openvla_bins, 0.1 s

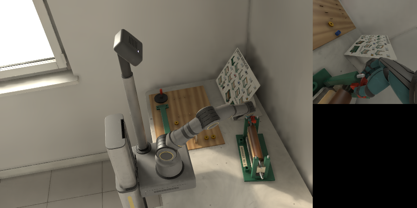R 527 77 1857, 36 68 64, 6 -71 71, 31, tips 12 12 105, 17 55 106, 3 56 105. Base. Camera 2283, -12 -73 -67

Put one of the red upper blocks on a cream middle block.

129 131 131 128 128 128 53 128 128 128 128 128 128 128 128 128 128 128 128
